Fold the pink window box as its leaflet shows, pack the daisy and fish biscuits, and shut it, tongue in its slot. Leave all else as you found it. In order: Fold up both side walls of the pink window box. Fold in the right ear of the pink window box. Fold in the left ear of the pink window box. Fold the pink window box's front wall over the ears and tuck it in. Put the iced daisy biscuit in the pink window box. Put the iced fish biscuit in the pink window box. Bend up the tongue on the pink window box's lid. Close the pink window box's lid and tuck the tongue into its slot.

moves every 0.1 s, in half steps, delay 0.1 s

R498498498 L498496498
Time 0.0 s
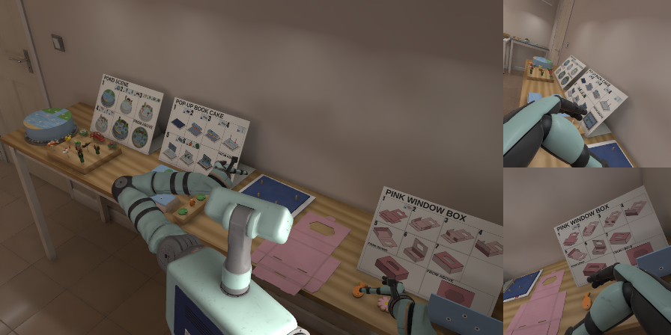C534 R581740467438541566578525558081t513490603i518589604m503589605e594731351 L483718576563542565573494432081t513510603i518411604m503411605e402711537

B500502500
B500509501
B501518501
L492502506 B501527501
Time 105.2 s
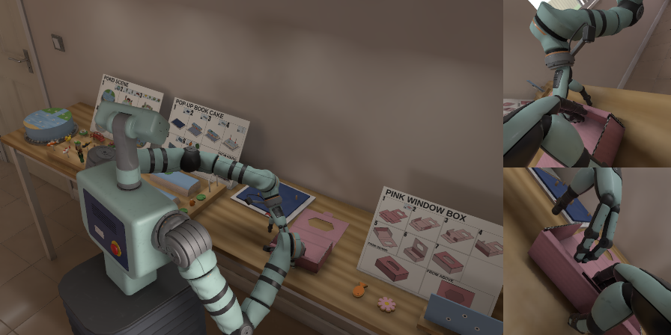C534 R536789538502600504548495588031t512517604i517561605m504561605e488777461 L521780558498600492446506584081t513510603i518412604m503411605e442723600

R500464496502498498500t500496500i500504500m500504500
R496456496506500496500t500498500i500502500m500501500e506496498
R492454492508500494500t500495500i500505500m500505500e498498494
R489456485510500495500t500498500i500501500m500501500e495498486
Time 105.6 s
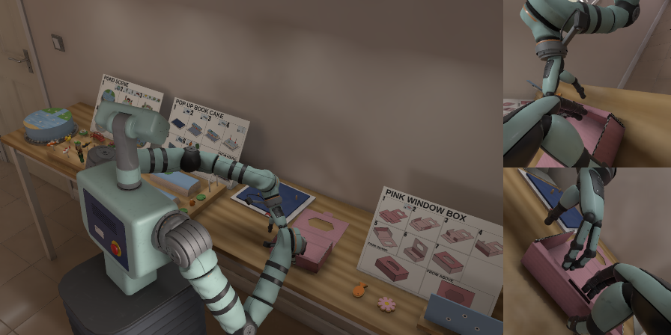C534 R536780537505600508547490588037t512514604i517565605m504564605e489775460 L521780558498600492446506584081t513510603i518412604m503411605e442723599

R483472477510500495500t500494500i500506500m500507500
R480492469508500494500t500493500i500506500m500506500
R483506475
R493514490502500500500
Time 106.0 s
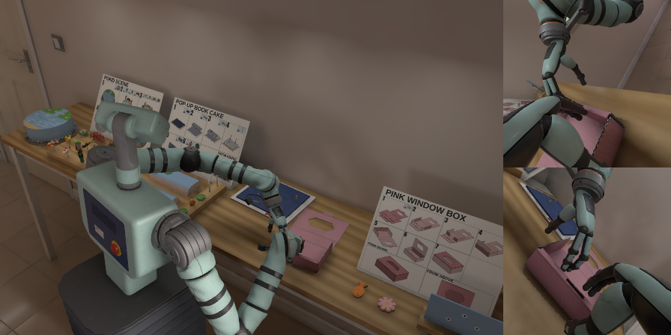C534 R533777532508599514546483587049t512509604i517570605m504570605e485776455 L521780558498600492446506584081t513510603i518412604m503411605e442723599

R498516500
R498512502
R498512500
R498516500m500501501
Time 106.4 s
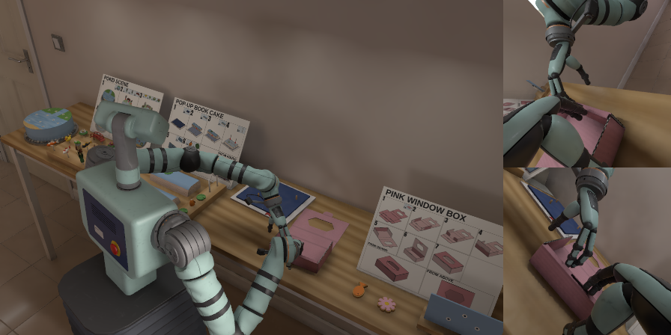C534 R533780531509598516546482587053t512506604i517572605m504572605e482777454 L521780558498600492446506584081t513510603i518412604m503411605e442723599

hold
hold
Ri501499501
hold
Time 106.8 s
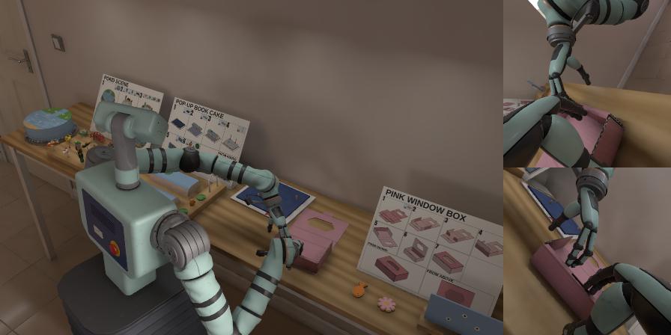C534 R533780531509598517546481587054t512506604i517573605m504573604e481777453 L521780558498600492446505584081t513510603i517413605m503411605e442723599

Ri501498500m500499502
hold
Ri501497500m499498502
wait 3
Ri500497500m500498502 Li502513502
Rm500498503
hold
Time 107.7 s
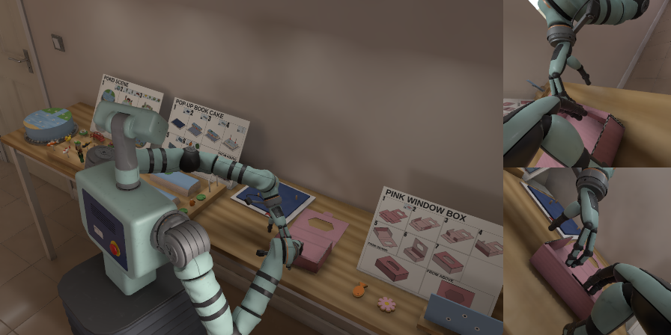C534 R533780531510598517546481587054t512506604i518571605m503573605e481777453 L521780558498600492446505584081t513510603i517414605m503411605e442723599

Ri500499500 Li503513503
Ri500501500m500497502
Ri500502500 Li503512503
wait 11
Rm499497501
hold
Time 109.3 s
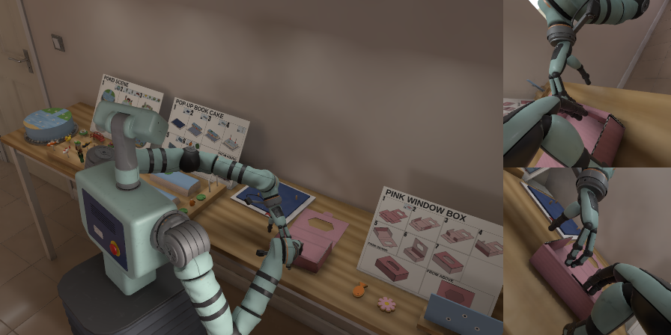C534 R533780531510598517546481587054t512506604i518572605m504572605e481777453 L521780559498600493446505584081t513510603i518414605m503411605e442723599

hold
R502514500496500504500
hold
Rm500498502
hold
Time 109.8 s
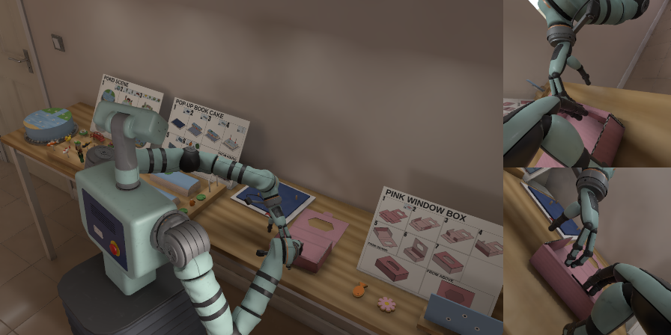C534 R533780531510598517546480587053t512506604i518572605m504571605e481777453 L521780558498600493446505584081t513510603i518414605m503411605e442723599

Rm500499502
hold
Li501512502
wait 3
Rm499499503
Rm499500503
hold
hold
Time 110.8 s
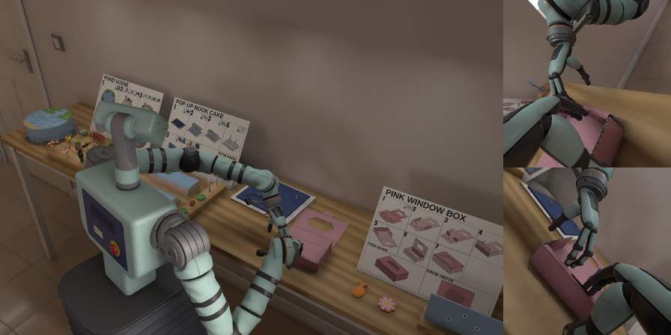C534 R533780531510598517546480587053t512506604i518572605m503572605e481777453 L521780559498600493446505584081t513510603i518414605m503411605e442723599

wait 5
Rm500500501
hold
hold
hold
hold
Rm499499502
hold
hold
hold
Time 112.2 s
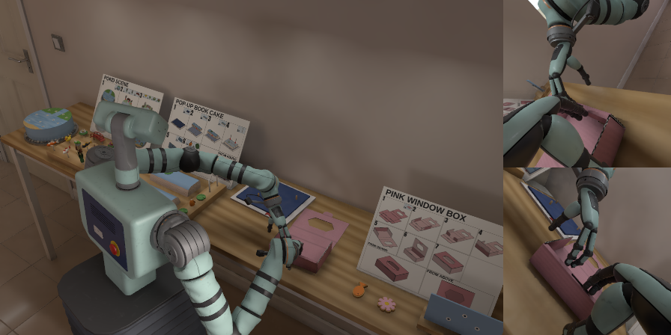C534 R533780531510598517546480587054t512506604i518572605m504572605e481777453 L521780558498600493446505584081t513510603i518415605m503411605e442723599

hold
Rm499500503
hold
hold
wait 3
